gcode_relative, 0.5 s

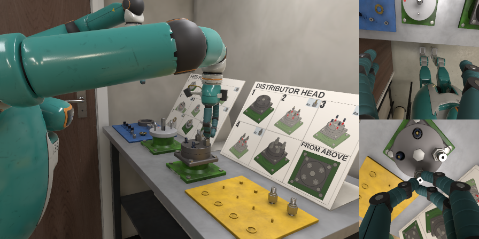R 565 -96 130, 0 2 -100, 73 69 1, 0, tips 0 -8 145, 12 11 147, -12 1 144. L 431 173 275, 0 0 -100, 0 -100 0, 126, tips 0 75 145, 12 -74 147, -12 -74 147. Base. Camera 109 -726 355, 48 85 -23, 87 -49 2

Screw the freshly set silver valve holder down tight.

T1 G91 G1 X-2.1 Y-0.2 Z0.1 A0.0 B0.0 C0.0 S5.4
T1 M100 (thumb) 0.0 -16.8 6.1
T1 M100 (index) 0.0 17.2 5.2
T1 M100 (middle) 0.0 7.7 1.5
